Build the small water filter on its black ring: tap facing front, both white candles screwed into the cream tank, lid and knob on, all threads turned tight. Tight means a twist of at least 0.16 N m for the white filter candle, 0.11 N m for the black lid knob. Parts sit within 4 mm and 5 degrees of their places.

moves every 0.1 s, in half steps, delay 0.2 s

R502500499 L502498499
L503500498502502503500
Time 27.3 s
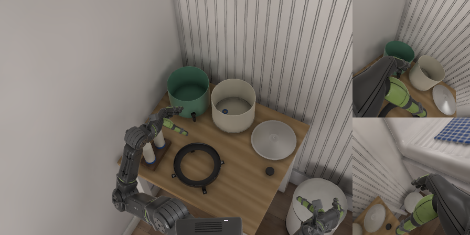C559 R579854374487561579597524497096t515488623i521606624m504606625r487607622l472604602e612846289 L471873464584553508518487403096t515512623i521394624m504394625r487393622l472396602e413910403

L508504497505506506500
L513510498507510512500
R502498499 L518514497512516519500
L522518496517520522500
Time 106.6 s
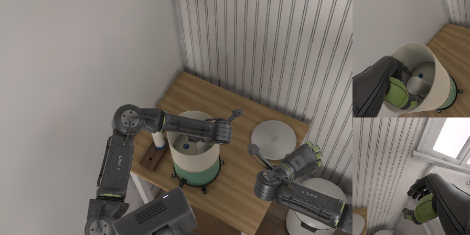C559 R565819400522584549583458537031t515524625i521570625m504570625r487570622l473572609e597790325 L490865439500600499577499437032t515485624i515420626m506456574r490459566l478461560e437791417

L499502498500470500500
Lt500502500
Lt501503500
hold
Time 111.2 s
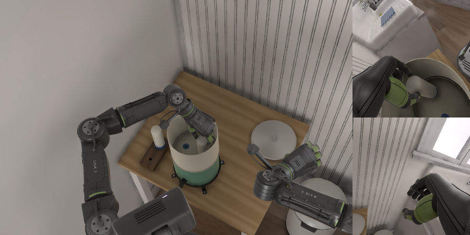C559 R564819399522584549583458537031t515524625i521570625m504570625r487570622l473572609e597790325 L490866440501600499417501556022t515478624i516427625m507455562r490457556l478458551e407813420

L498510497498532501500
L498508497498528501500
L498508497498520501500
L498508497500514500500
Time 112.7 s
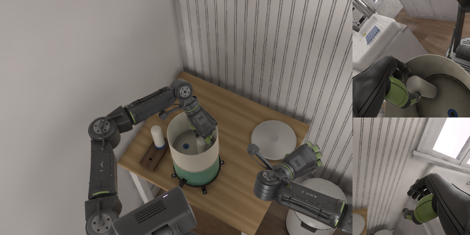C559 R565819400522584549583458537031t515524625i521570625m504570625r487570622l473572609e597790325 L490866440501600499433501574025t516480624i516426626m507455562r490457556l478458551e413815421

Lt500507500i500494500m500501507r500503503l501503503
Lt499504500i499498500m500501509r500502506l500501504
Lt499501500r500501504l501502504
Lm500500505r500500503l501501506
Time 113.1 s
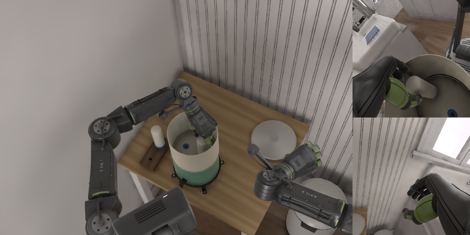C559 R565819400522584549583458537031t515524625i521570625m504570625r487570622l473572609e597790325 L490867440501600499433502574033t516486624i516420626m507456565r490459557l478459552e413815421

Lt500499500r500500502
L499496498r500500502
Lr500500502
Lr500500502
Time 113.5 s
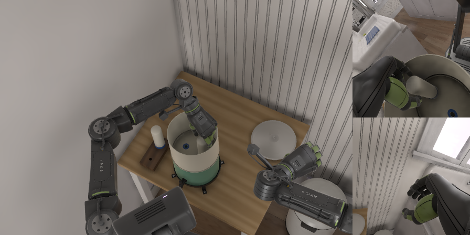C559 R565819400522584549583458537031t515524625i521570625m504570625r487570622l473572609e597790325 L490867440501600499433502574034t515487624i515420626m507457573r490460562l479461558e413815421

Lm500500501r500500502
Lr500500502
hold
Lt500495500i500505499
L498496497
Lt500495500i500505500
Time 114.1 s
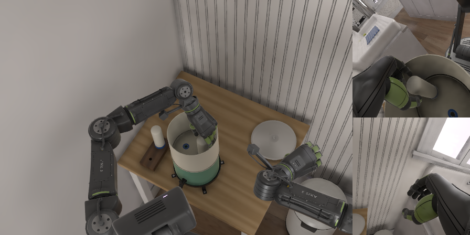C559 R565819400522584549583458537031t515524625i521570625m504570625r487570622l473572609e597790325 L490866440501600499433502574033t515486624i515420626m507457574r490460566l479461559e414815421

L498496497500502500500t500496500i500504500
L498496497500508500500t500496500i500504500
L499500498502518499500t500501500i500501500
L499504498503526500500t500490498i501511498m500500498r500500499l500500499
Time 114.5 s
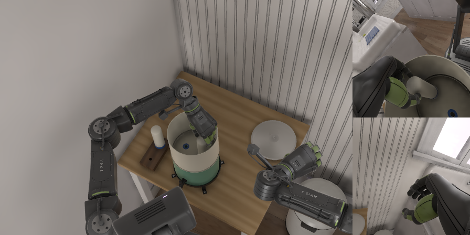C559 R565819400522584549583458537031t515524625i521570625m504570625r487570622l473572609e597790325 L490866439501600499435502576025t515481624i515426625m507457574r490460566l479461559e414815421

L498504497501528502500t501478495i503522495m500500497r500500497l500500498
L498504497500528500500t501471492i504530491m500500497l501500497
L498506497500528500500m500500497r500500497l501499497
L496506498500528500500t500470491i505529490m500500497r500500497
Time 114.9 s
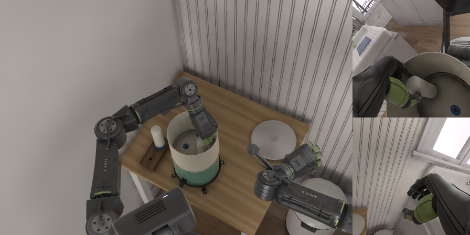C559 R565819399522584549583458537031t515524625i521570625m504570625r487570622l473572609e597790325 L490867439501600500451501587023t517480624i514428625m507457572r490460564l479461557e420815421

L496506498500530500500t499470491m500500497r500500497l501499498
L496508498501526502500t498470491m500500497r500500497l500500498
L495508496501518502500
L495508496500512500500t496471491m500500497r500499497l500500498
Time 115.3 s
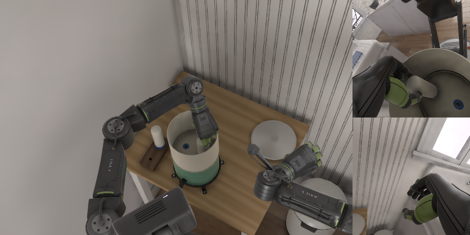C559 R565819399522584549583458537031t515524625i521570625m504570625r487570622l473572609e597790325 L490867439501600500468501595022t519479624i514428625m507456569r490460561l479460555e425816421

L493508498500510500500
L494508499498510501500t495471491m500500497l500499498
L497498500500498500500
Li505530490m500499498r500499499
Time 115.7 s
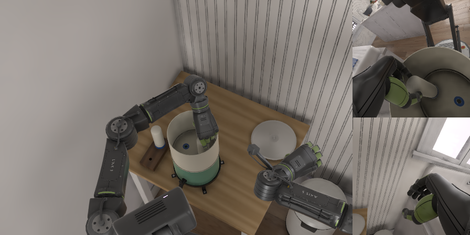C559 R565819399521584549583458537031t515524625i521570625m504570625r487570622l473572609e597790325 L490867439501600500476501597022t519479624i514427625m507456565r490459558l479460552e428816421

hold
Lt495471491m500499499l500499499
L498500497500500500500r499499499
Lt497484496i503517496r500499499
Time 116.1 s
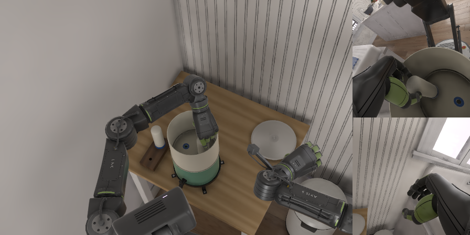C559 R565819399521585549583458537031t515524625i521570625m504570625r487570622l473572609e597790325 L490867439501600500473500596023t518479624i514428625m507455563r490458557l478459551e427816421

L499500498500502500500t500498500i500502500r500500501l500501501
Lt500502500i500498500r500501501l500501501
Lt500504500i500496500
Lt499507500i500494500m500501503r500501502l501500501
Lt498506500i501494500m500501506r500500503l500500503
Lt498503500i501497500r500501503l501501503
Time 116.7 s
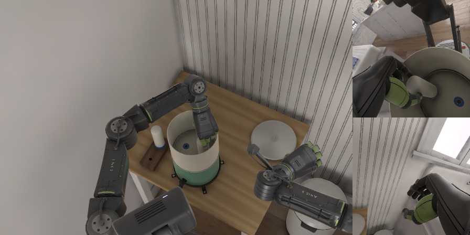C559 R565819399521584549583458537031t515524625i521570625m504570625r487570622l473572609e597790325 L490867439501600500474500596027t518482624i514425625m507455563r490459557l478459552e427816421

Lt498500500m500500506l501502504
Lm500500506r500500502l501502503
Lr500500502l501501503
Lt499500500r500500502l500500502e506522498
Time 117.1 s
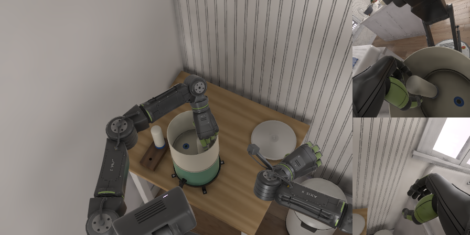C559 R565819400522585549583458537031t515524625i521570625m504570625r487570622l473572609e597790325 L490867439501600500474500597034t516487624i515420625m507456570r490460561l479461556e427816421

Lr500500502e506540495
Lr500500502l500500501e508540494
Lr500500502l500500501e510536493
L498496497r500500502e511536492
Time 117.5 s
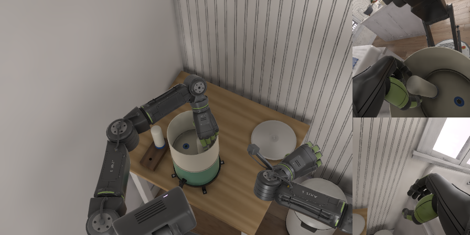C559 R565819399522584549583458537031t515524625i521570625m504570625r487570622l473572609e597789325 L490867440502600500474500597033t515486624i515420625m507456574r490460563l479461558e427820421

Ll500499501e513536490
Le517534490
Le519532488
Le517526490
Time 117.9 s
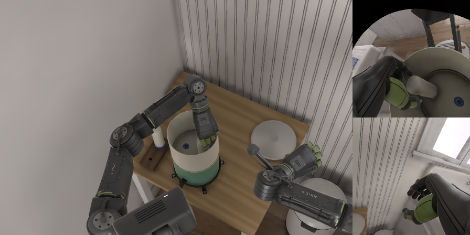C559 R565819399521585549583458537031t515524625i521570625m504570625r487570622l473572609e597790325 L490867439502600500474500597033t515486624i515420625m507456574r490460565l479461559e430830419

hold
hold
hold
L497466500e498476504
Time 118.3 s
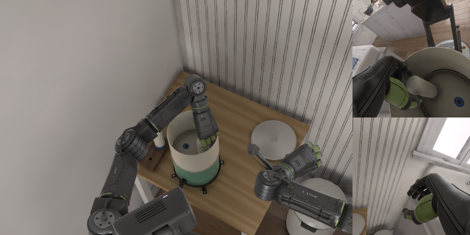C559 R565819400521585549583458537031t515524625i521570625m504570625r487570622l473572609e597790325 L490867439501600500474501597033t515486624i515420625m507456574r490460566l478461560e432833418

L496434501502498499500e492450513
L488418504500490500500e476434515
L479424508500480500500e466436515
L471448514500470500500e453450510
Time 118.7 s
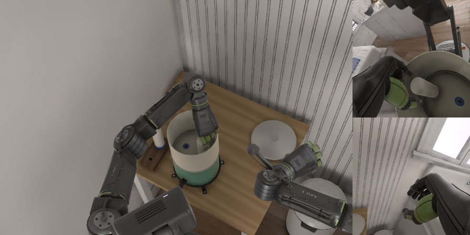C559 R565819400521584549583458537031t515524625i521570625m504570625r487570622l473572609e597790325 L490858440502600500473500596033t515486624i515420625m507456574r490460566l478461560e429825420

L466476518499464498500e445468506
L464492522499462498500e443486500
L462498523500462500500
L464500522500462500500
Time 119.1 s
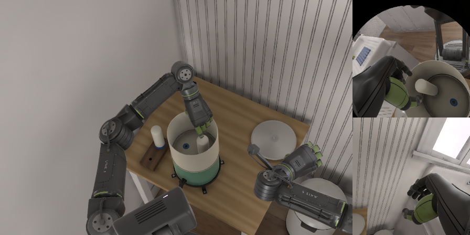C559 R565819399521584549583458537031t515524625i521570625m504570625r487570622l473572609e597789325 L485849443501600500454500589033t515486624i515420625m507456574r490460566l478461560e420818421

L464498519500462500500
L466498518500462500500
L466498521500462500500
L466500521499462498500
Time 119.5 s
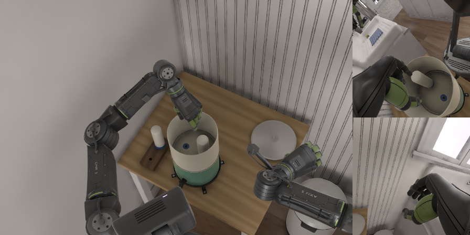C559 R565819400521585549583458537031t515524625i521570625m504570625r487570622l473572609e597790325 L477849448501600500431500572033t515486624i515420625m507456574r490460566l478461560e409818420

L466500521500462500500
L466500521500462500500
L466496521500462500500
L464498519500462500500
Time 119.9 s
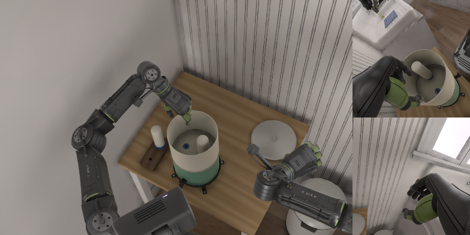C559 R564819400522584549583458537031t515524625i521570625m504570625r487570622l473572609e597790325 L470849453501600500413501550033t515486624i515420625m507456574r490460566l478461560e399819418

L464498519500462500500
L466500521500462500500
L468500521500462500500
L467506520500462500500
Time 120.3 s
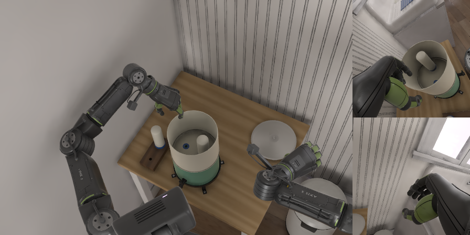C559 R564819400522584549583458537031t515524625i521570625m504570625r487570622l473572609e597790325 L461849458501600500402501519033t515486624i515420625m507456574r490460566l478461560e387820413

L467512520500462500500
L466522521500462500500
L466532521500462500500
L467552520500462500500
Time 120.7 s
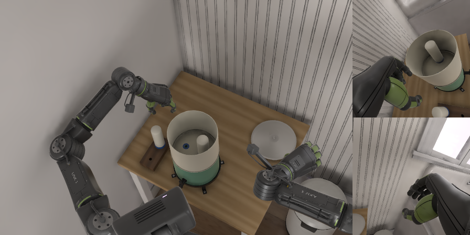C559 R564819400522584549583458537031t515524625i521570625m504570625r487570622l473572609e597790325 L454851463501600500401501490033t515486624i515420625m507456574r490460566l478461560e380821409

L469570518500462500500
L499496498500500500500
hold
hold
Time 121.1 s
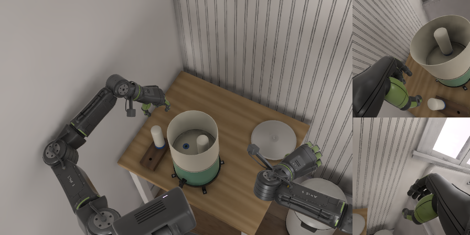C559 R565819400522585549583458537031t515524625i521570625m504570625r487570622l473572609e597790325 L450857466501600499404501474033t515486624i515420625m507456574r490460566l478461560e377822407

hold
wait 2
Le507512502
Le511528502
L502498499e517538502
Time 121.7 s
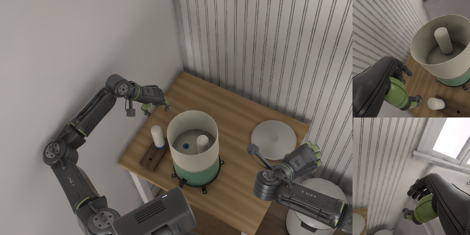C559 R564819400522584549583458537031t515524625i521570625m504570625r487570622l473572609e597789325 L449857466501600499404501473033t515486624i515420625m507456574r490460566l478461560e377823407

Le518540501
Le523544500
Le526544501
Le528544501
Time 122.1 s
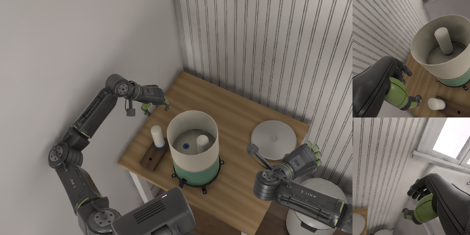C559 R564819400522585549583458537031t515524625i521570625m504570625r487570622l473572609e597790325 L450857466501600499404501473033t515486624i515420625m507456574r490460566l478461560e380829407

Le533544500
Le538544501
Le540542500
Le543540500
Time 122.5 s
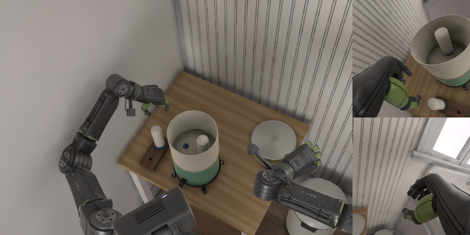C559 R564819400522584549583458537031t515524625i521570625m504570625r487570622l473572609e597789325 L450857466501600499404501473033t515486624i515420625m507456574r490460566l478461560e387841407

Le546536501
Le533524500
hold
hold
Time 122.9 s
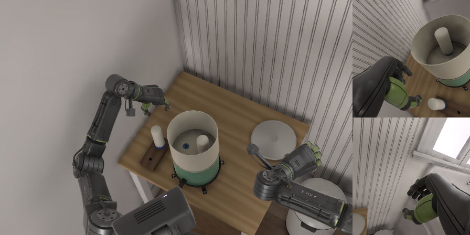C559 R564819400522585549583458537031t515524625i521570625m504570625r487570622l473572609e597790325 L450857466501600499404501473033t515486624i515420625m507456574r490460566l478461560e396848407

hold
L491524504502490499500
L484554512502478499500
L478580517501472502500
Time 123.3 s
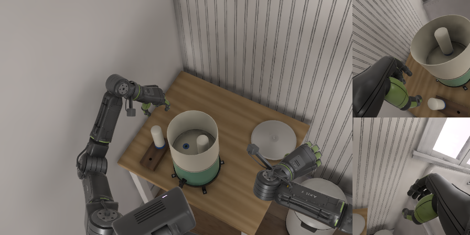C559 R564819400522584549583458537031t515524625i521570625m504570625r487570622l473572609e597790325 L450857466501600499404501474033t515486624i515420625m507456574r490460566l478461560e396848407

L476594518503472500500
L478602517502472499500
L479598516503472500500
L484580512503476500500
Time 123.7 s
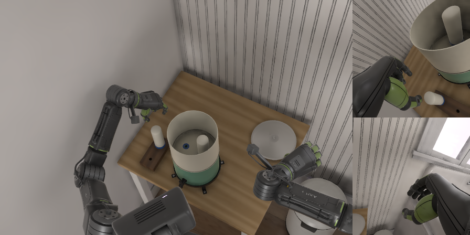C559 R564819400522584549583458537031t515524625i521570625m504570625r487570622l473572609e597790325 L445873470501600500410501456033t515486624i515420625m507456574r490460566l478461560e392856401

L489556508503484500500
L494528505500492500500
L497508500
hold
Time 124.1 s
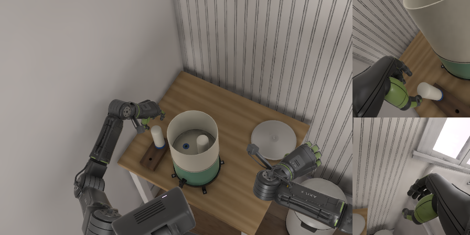C559 R564819400522584549583458537031t515524625i521570625m504570625r487570622l473572609e597790325 L442891473501600501419502442033t515486624i515420625m507456574r490460566l478461560e391863394

hold
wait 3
L503496498
hold
hold
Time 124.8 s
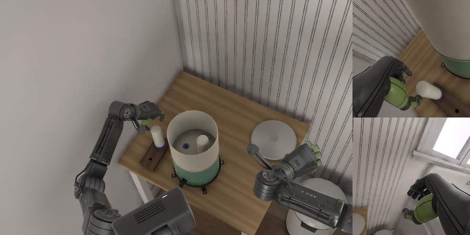C559 R564819400522584549583458537031t515524625i521570625m504570625r487570622l473572609e597790325 L441893473501600501420501441033t515486624i515420625m507456574r490460566l478461560e391863394

hold
L498522497501500502500
L496544495
L498552497
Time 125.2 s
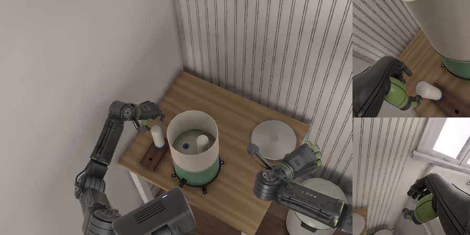C559 R564819400522584549583458537031t515524625i521570625m504570625r487570622l473572609e597790325 L442893474501600501420502441033t515486624i515420625m507456574r490460566l478461560e391863394

L499542498
L500524497
hold
hold
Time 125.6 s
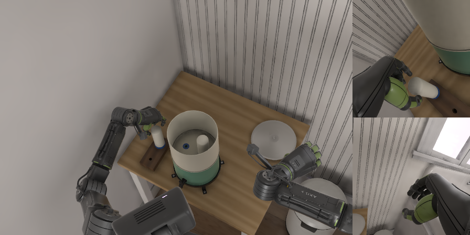C559 R564819400522585549583458537031t515524625i521570625m504570625r487570622l473572609e597790325 L441904473500600501420501441033t515486624i515420625m507456574r490460566l478461560e392866392

hold
Lt500495500i500505500
hold
Li500505500
Lt500496500i500504500
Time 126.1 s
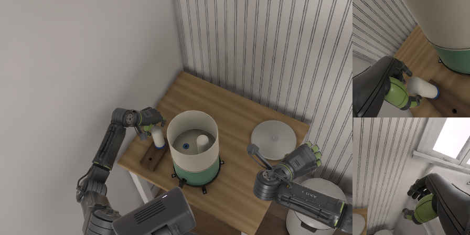C559 R564819400522584549583458537031t515524625i521570625m504570625r487570622l473572609e597790325 L441904473500600501420501441028t515483624i515423625m507456574r490460566l478461560e392866392

Lt500496500i500504500
Lt500501500i500504500
Lt500493499i501507499l500500499
Lt501484497i502515497m500500497r500500497l500500497
Lt502476495i503521495l501500497
Lm500500497
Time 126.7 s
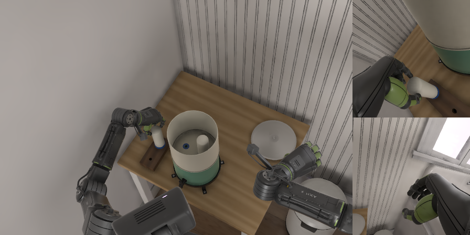C559 R564819400522584549583458537031t515524625i521570625m504570625r487570622l473572609e597790325 L441903473500600501420501441025t515482624i515427625m507456574r490460566l478461559e392866392

L500482497t502476494i503522494m500500497r500500497l501499498
L500454497t502482496i502517496m500500497l500500498
L500424497t501491498i501509498m500500497r500500497l500500498
L504402495500498500500t499502502i499498502m500500497r500499498l500500498
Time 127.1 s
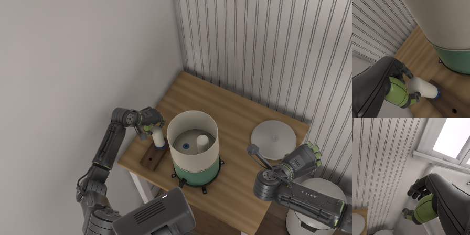C559 R564819400522584549583458537031t515524625i521570625m504570625r487570622l473572609e597790325 L441902473500600501420501441014t515474624i516433624m507456570r490460562l479460556e392866392

L507392492t499501501i499499501l500499499
L508410491498498501500t498505503i498495503m499500507r500500506l500501505e508476524
L505454494498498501500t499502502i499496502l500501506
L502488496t499501502i499497502
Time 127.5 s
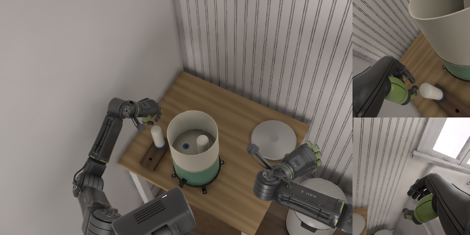C559 R564819400522585549583458537031t515524625i521570625m504570625r487570622l473572609e597790325 L442883473500600502420501440000t516464622i517443623m507456566r491459559l479460554e390860396

Lt500496501i500502501
Lt500495500
Lt500495500i500504500
Lt500495500i501506500
